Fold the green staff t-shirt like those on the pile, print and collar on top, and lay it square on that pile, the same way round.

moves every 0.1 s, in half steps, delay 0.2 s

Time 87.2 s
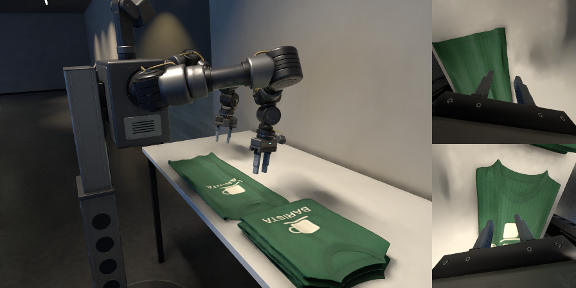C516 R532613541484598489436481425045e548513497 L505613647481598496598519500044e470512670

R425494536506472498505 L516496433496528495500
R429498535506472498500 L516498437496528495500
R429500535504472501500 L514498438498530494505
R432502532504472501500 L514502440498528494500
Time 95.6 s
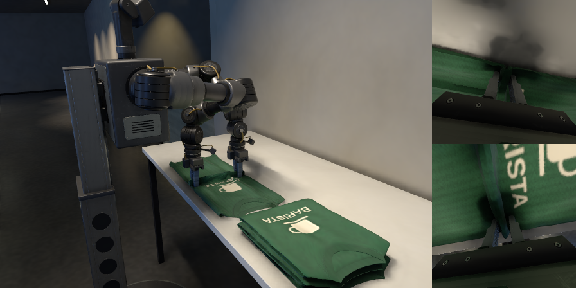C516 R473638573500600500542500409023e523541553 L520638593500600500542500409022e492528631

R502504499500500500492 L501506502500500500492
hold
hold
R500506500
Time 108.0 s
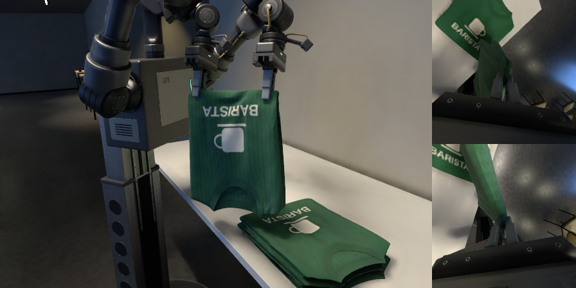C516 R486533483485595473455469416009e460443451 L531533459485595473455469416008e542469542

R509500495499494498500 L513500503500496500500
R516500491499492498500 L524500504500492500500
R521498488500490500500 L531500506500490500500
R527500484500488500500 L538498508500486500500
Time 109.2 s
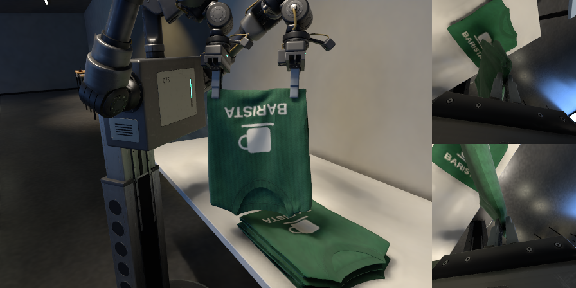C516 R501533473493595469479469407009e463444451 L552533462493595469479469407008e548471547

R541500468498480499500 L547498503498480501500
R542500465498480501500 L546498502498480501500
R544500463498480501500 L545500498498480499500
R544500463498480499500 L545502496498480499500
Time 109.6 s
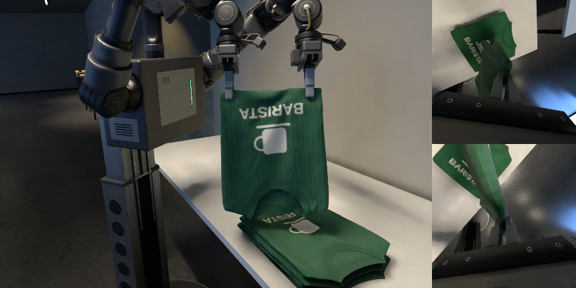C516 R510533466498595468493467406009e464445451 L562533462497594467493467406008e549473547

R544500463498480499500 L544500494498480499500
R543500461498480499500 L542500494498482501500
R543500461498482499500 L540498495498482501500
R544500458496482499500 L540500493498480499500
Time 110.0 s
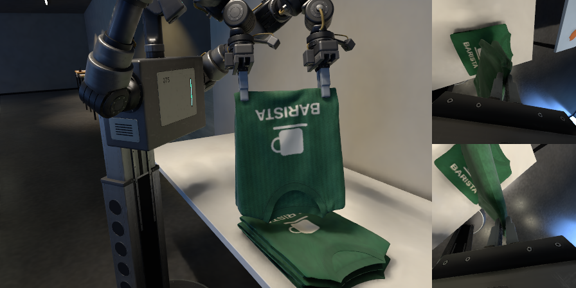C516 R519533458502594466506466406009e467447449 L571533461502594466506466406008e549474545

R544500458496480499500 L539500491498480499500
R542500459498482499500e507506496 L537500490498482499500
R539498460498484499500 L535500490498484499500
R532498466498486499500 L526498490498486499500
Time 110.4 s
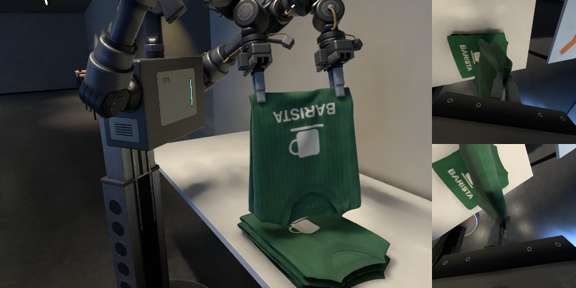C516 R528533449507593465518464408009e469449448 L579533460507593465518464408008e548477541

R528500473498488499500 L523498493498488499500
R521500479498490499500 L517498495498490499500
R515498485498492499500 L511500495498492501500
R508498492 L506500498
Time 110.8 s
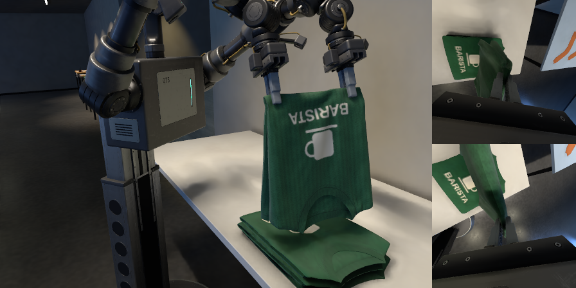C516 R535534442511593465526463411009e471450446 L585533458511593464527463411008e547478538

hold
hold
hold
R504498493498498501500 L504500491498500499500
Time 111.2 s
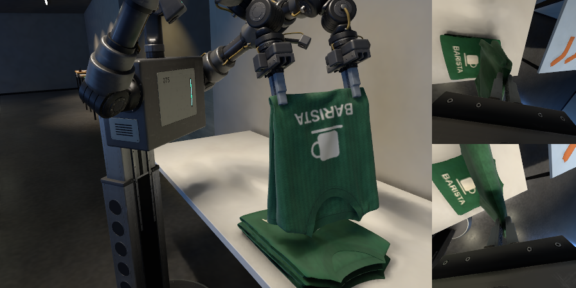C516 R537533441512593464528462412009e471451446 L586533457512593464529462412008e547479537

R509498481494496500500 L509500481495498497500
R515500467489496499500 L516500468491498496500
R522500454486496496500 L522498459486496496500
R528500444484496494500 L525498449482496495500
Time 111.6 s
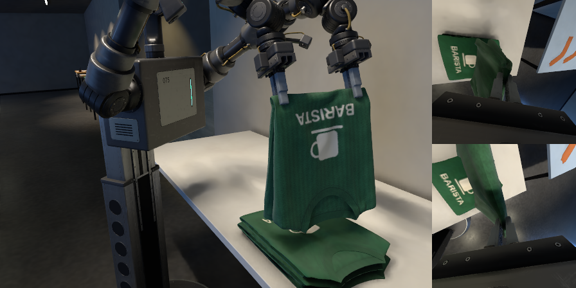C516 R538533437513591461530459414009e472451446 L588534454513591461529459414008e546481535

R530502437481494493500e516516489 L530500444479496493500
R530502437479494493500e519522480 L528502444481496491500
R529502440481496493500 L528502446481496491500
R528504444483496492500 L526502451481496493500
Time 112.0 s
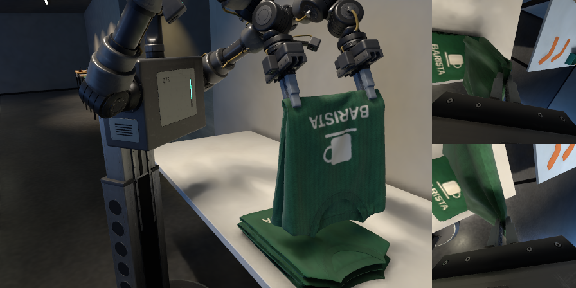C516 R544534427518586452531449420009e475454444 L593534444517586452529449419008e546487530

R525506449483496492500 L523504456484496494500
R523506456484496494500 L522506459484496494500
R522506459484496494500e515520485 L520508461486496494500
R520508461486496494500e514524475 L519508465486496494500
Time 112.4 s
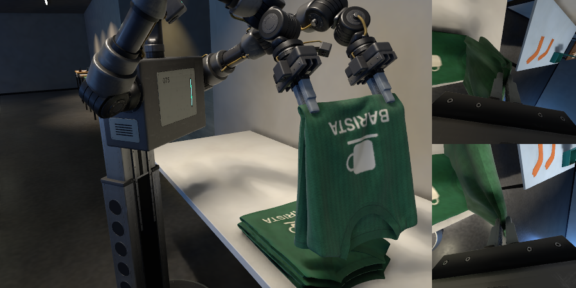C516 R550535415523579443530438427009e479458442 L598535434523579443529438427007e545493525

R519510464488496495500e512522478 L518510468488496495500
R516512468490498494500 L515510471488496495500
R513514473490498494500 L512512476488498495500
R510514476490498494500 L514512482491498496500
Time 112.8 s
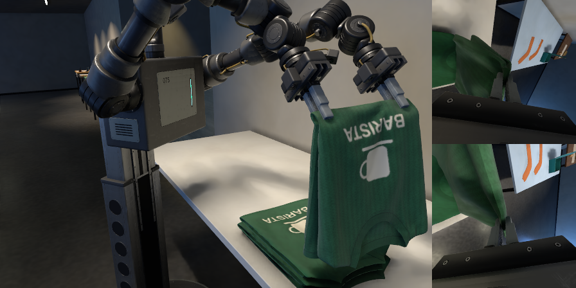C516 R554537407527572437529431434009e481462438 L602537427527573437528431433007e544499521

R509514481491498496500e510520485 L512514484491498496500
R508516483493498498500e511524480 L508516485493498496500
R506518486493498498500e512522482 L505518488493498498500
R506520492495498497500e509518489 L504518493495498497500
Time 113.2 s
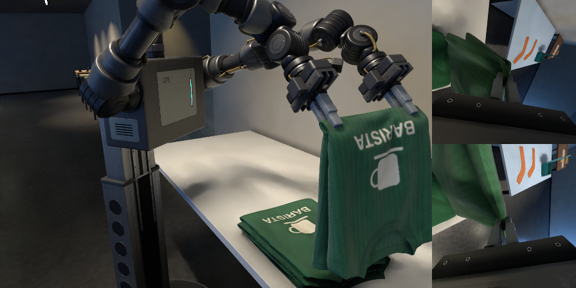C516 R556541402530567432528426439009e484466434 L604541423531567432527426439007e545503521

R503520497495498497500 L503518497
R501520502 L501522502498500499500
R499520502 L499522504
R497520505 L497520505498500501500
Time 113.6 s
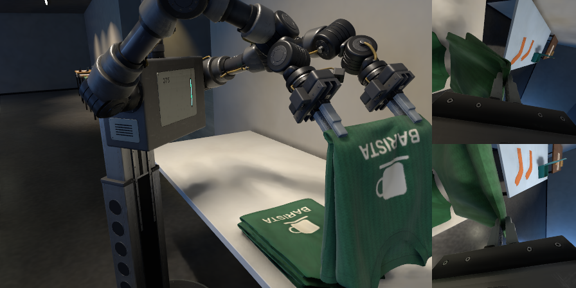C516 R557545400532565431528424441009e485470433 L605544422532565431527424441007e548505523

R498518507 L495518505
R498514507 L496512507
R495510505 L496510507
R496508507 L498508507
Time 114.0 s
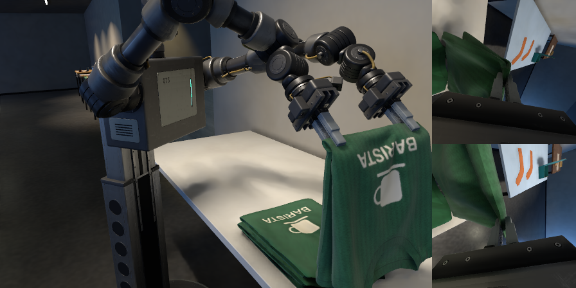C516 R557549401532565431528424441009e487471433 L605549423532564430527424441007e552506527

R494508510 L496508509
R494512514 L493510512500500500500
R492514517501500502500 L493516519502500501500
R490518524502500501500 L490520524
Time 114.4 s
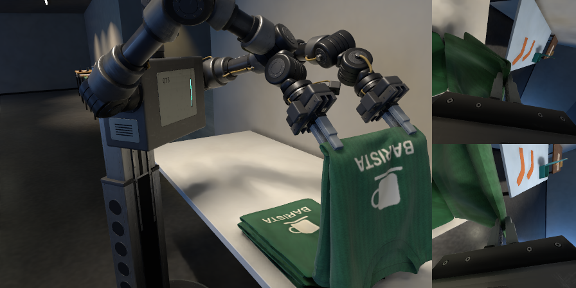C516 R556551403532565431527424441009e488472433 L604551424532564430527424441007e555506530

R487524529502500501500 L487524529502500501500
R486528531502500501500 L486528531e527494536
R484530532502500501500 L486528533502500501500e524496535
R484530532502500501500 L486530533502500501500
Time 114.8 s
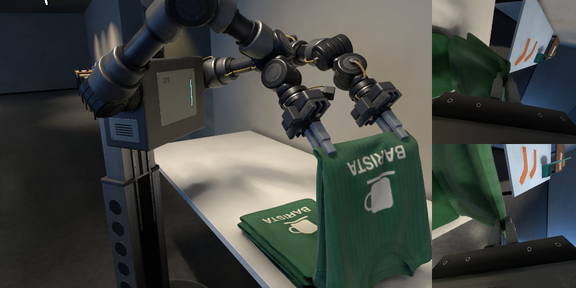C516 R554556409532566432528425440009e489473434 L601556430531566432527425440007e560506537

R485530533502500501500 L484532532502500501500
R486530533502500501500e515502523 L484530532502500501500
R485532533502500501500e513500525 L485530533503500503500
R485530533503500503500 L485530535
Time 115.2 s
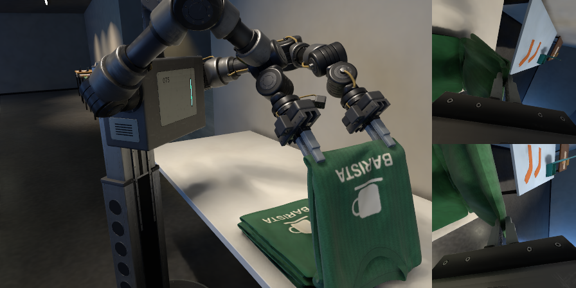C516 R551562414531568433529426439009e492475437 L599562436531567433528426439007e565507544

R484530532 L485530533502500501500
R484530532504500501500 L486530531504500501500
R484532532504500501500 L486532531504500501500
R484530532 L486532533504500501500
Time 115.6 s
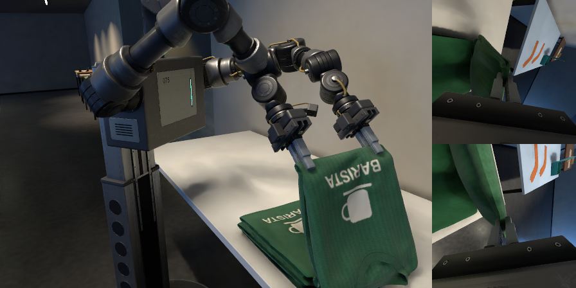C516 R548568421530569435530428437009e496477441 L596568443530569434529428437007e568509550

R485530533502500501500 L485530535
R485530535502500501500 L485530533503500503500
R486530533503500503500 L485532533503500503500
R484532532503500503500 L486532531
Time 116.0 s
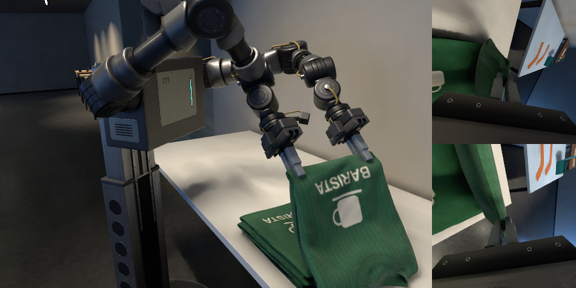C516 R545575428530571436530430436009e499480444 L593575450530571436529429435007e571511555

R484532532502500501500 L486530531504500501500e508504521
R486528531502500501500 L486528531e507502517
R487526529502500501500 L485526529502500501500
R488522524502500501500 L489524526502500501500
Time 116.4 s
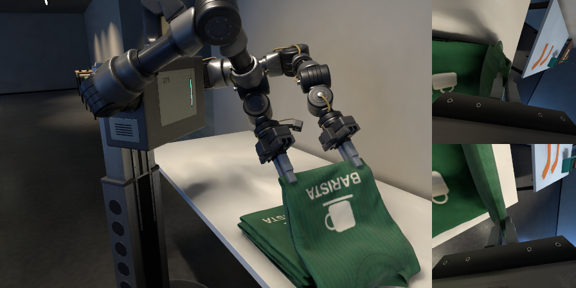C516 R542581435529573438531431434009e503484447 L590581456529573438530432434007e573513560

R491518521502500501500 L491518519
R492514515 L494514514502500501500
R493510510 L494510510
R495506505 L497504505
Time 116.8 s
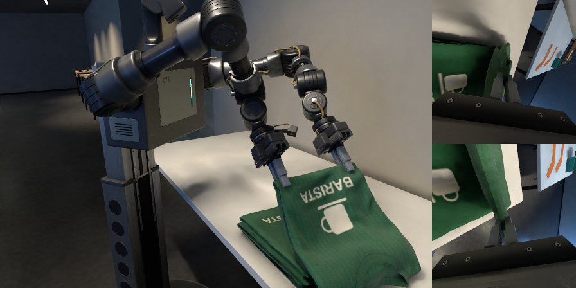C516 R539586440528574439532433433009e505487450 L588586461528574439531433433007e574514563

R499502502 L499502502
hold
hold
hold
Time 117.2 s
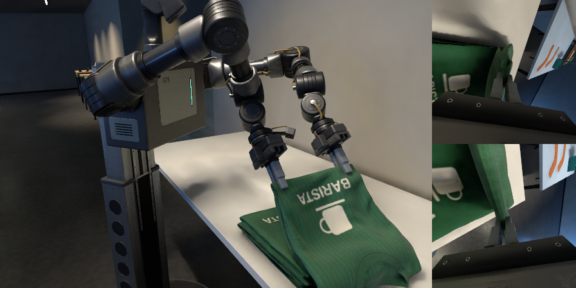C516 R539587440528574439532433433009e505487450 L587587462528574439531433432007e575515563

hold
R499502502502500499500 L497500503
R499506504 L495504505
R496512509502500499500 L494510510501500502500
R494514516502500499500 L492516515
R491518521504500501500 L489520522502502501500
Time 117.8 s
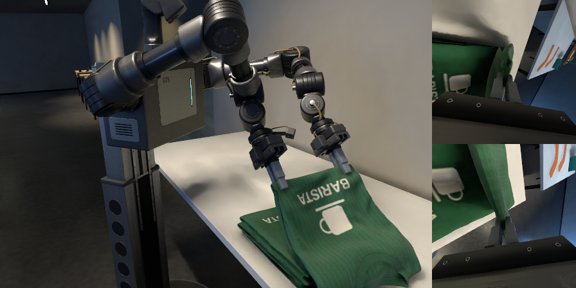C516 R539588441528575440532434432009e506488450 L587588463528575440531433432007e575515564

R488524524 L489522526502500501500
R487526527502500501500 L489524526505500503500
R487526529502500501500e512516521 L487528527
R489526528505500503500e510514520 L487528529505500503500
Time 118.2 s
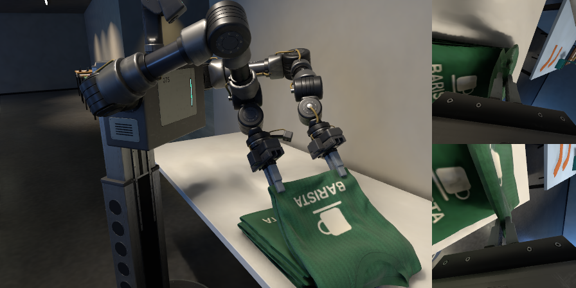C516 R537592445528576441532435431009e508491453 L585592467527576441532435431007e576517567

R487528527505500503500 L487528529
R487526527504500501500 L489526528504500501500
R487526527504500501500 L487528527504500501500
R487526529505500503500 L487526527505500503500
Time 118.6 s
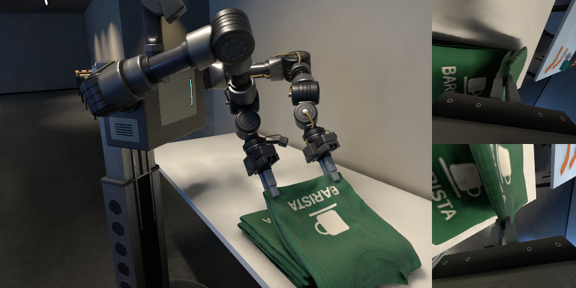C516 R534598451526578444533438429009e510495457 L582598473526578443532437429007e577520570

R487528529 L487526529e504508513
R487526529502500501500 L489526528503500503500e502506516
R487526529504500501500 L487528529505500503500
R487526529505500503500 L487526527
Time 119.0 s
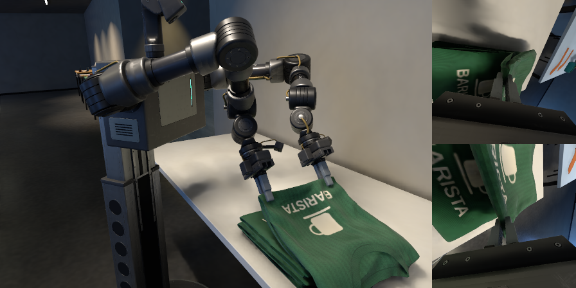C516 R532604457525580445533440427009e513500461 L580604479525580445533440427007e578522573

R487528527505500503500 L487526527504500501500
R487528527 L489528526
R489526528504500501500 L487528529505500503500
R489526528505500503500 L487526529
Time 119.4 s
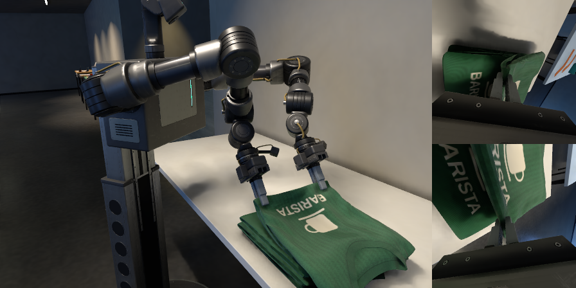C516 R529609462524582448534442426009e514505464 L577609484524581447534442426007e578525575

R489524526 L489524526502500501500
R488522522504498501500 L489522522502500501500
R490516517 L490518517504500501500
R493512512502500501500 L493512512
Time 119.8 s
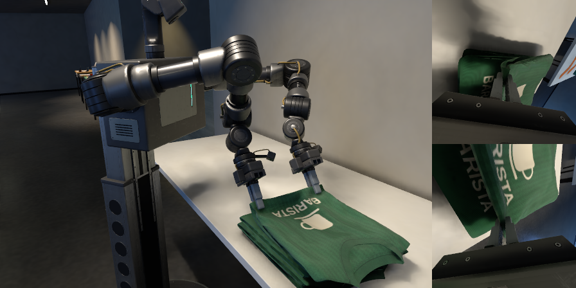C516 R527615468523583450534444424009e516510468 L575615490523583449534444425007e578528578

R494510510 L496508509502500501500
L497504505
L499502502
R500500500
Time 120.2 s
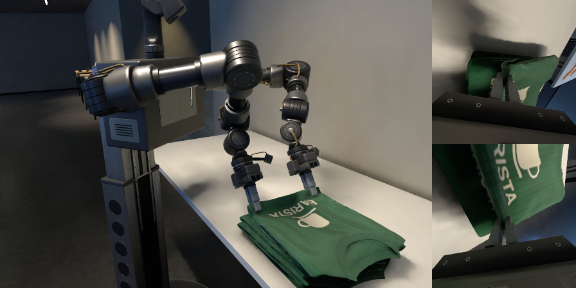C516 R526617470523584451535446424009e516512469 L574617492523584450535446424007e579529579

hold
hold
hold
hold
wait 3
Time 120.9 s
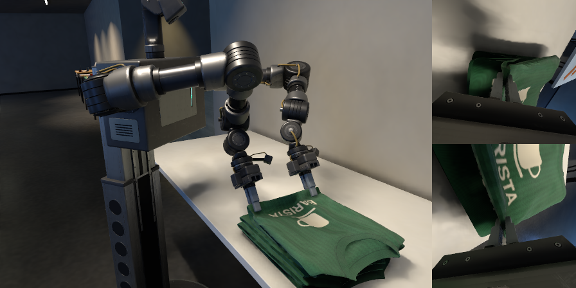C516 R526617471523584451535446424009e516512469 L574617492522584450535446424007e579529579

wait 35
R497502503501500502500 L497502505
R496506507 L496506507
R493510512502500501500 L495510512502498501500
R494512514 L494512514
R492512515502500501500 L492512515502500501500e501500504
R492512515502500501500 L492512515
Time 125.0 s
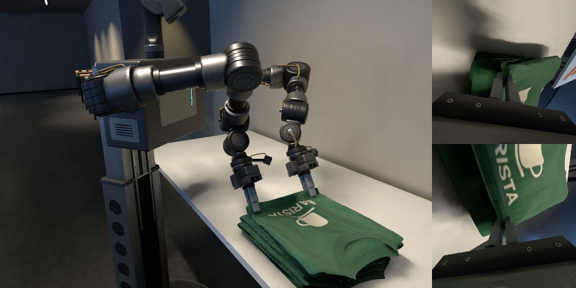C516 R525619472522584451535446423009e517513470 L573619494522584451535446424007e579530580

R492512515504500501500 L492512515502500501500
R492512515 L492514517504500501500
R492512515503500503500 L494512514
R493512512 L495510512
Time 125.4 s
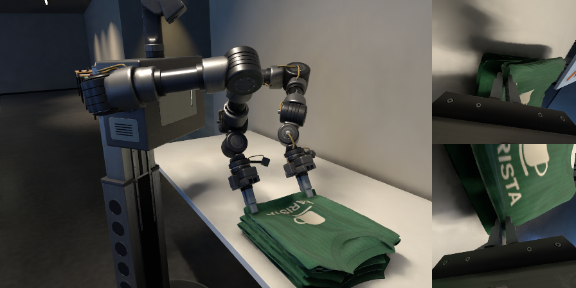C516 R523621475522585452535447423009e517515472 L571621497522585452536447423008e579531581

L496508509
hold
hold
L499506502
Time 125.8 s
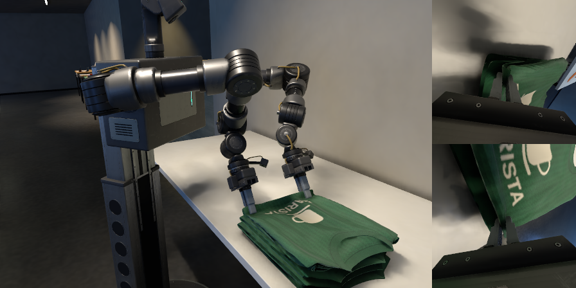C516 R523622476522585452535447423010e517516473 L571622498522585452535447423009e579532582

hold
hold
hold
hold
hold
hold
hold
hold
R497506505
hold
hold
hold
hold
hold
hold
hold
hold
R497506505
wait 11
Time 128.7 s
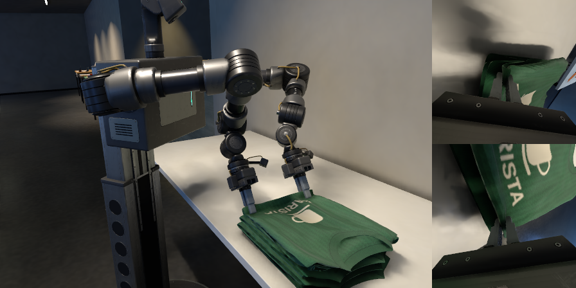C516 R523622476522585452535447423010e517516474 L570622498522585452536447423009e579532582

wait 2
R497498505507498504500 L501498502507500504500
R499492504510498506511 L500492500510500506512
R500490500510500506500 L501490498
R501492496507500504525 L503492495507502502526
R503492495505500503500 L504492493
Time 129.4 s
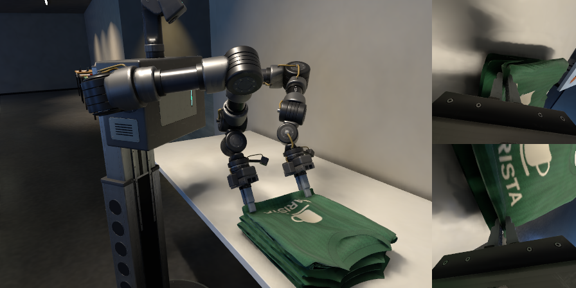C516 R523620476520587456536451421009e517514470 L571620498520587456537451421020e579529580

R503492495 L502490493502500501500
R501494496 L501494496
R499498498 L499496498
R496498507504500501500 L496498507502500501500
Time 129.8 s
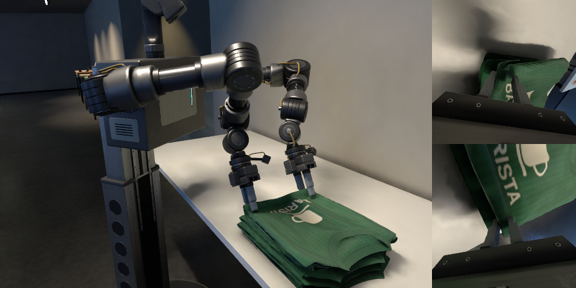C516 R523619475519588457537453420034e516512467 L571619497520588457537453420034e578527578

R491498519509500504500 L491498519507500504500
R489496526512500507500 L489496526512500507500
R487494529515500508500 L487494529517500508500
R486492531517500508500e495484474 L485492529519500507500
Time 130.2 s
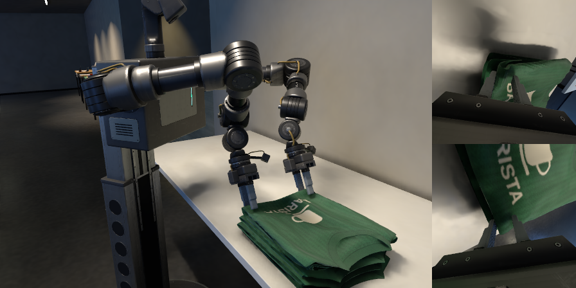C516 R522618479517591462538458418034e516511465 L570619500517591461538458418034e578525578

R485488529519500507500e492482473 L485490529519500507500
R487484527519500507500 L487484529517500508500
R490478524517500508500 L489476526517500508500
R491470519517500510500 L491470519519500507500e492456477
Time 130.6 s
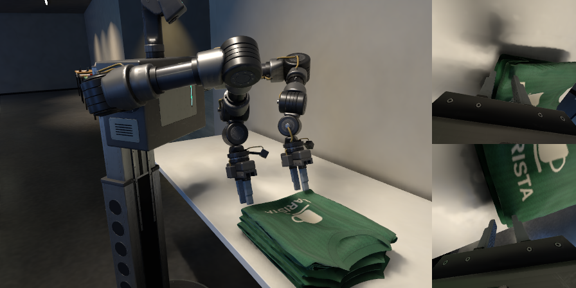C516 R519616485512596474540471413034e514508459 L567616506512595473540470413034e578520576

R494462514517500508500 L493464512519500507500
R497456505514500506500 L497456505515500508500
R498454501512500505504 L498452501510500506503
R500462500 L500462500507500502500
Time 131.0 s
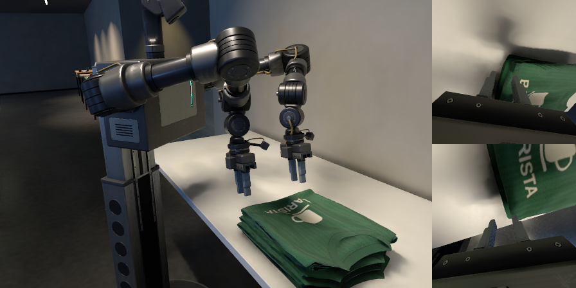C516 R518608487507599485541483411034e511502451 L566609509507599484541483410034e576512572

R500472500502500501510 L500474500502500501511
R500472500 L502472499
R501464498500500500508 L502462499500500500508
R501456496 L501454496
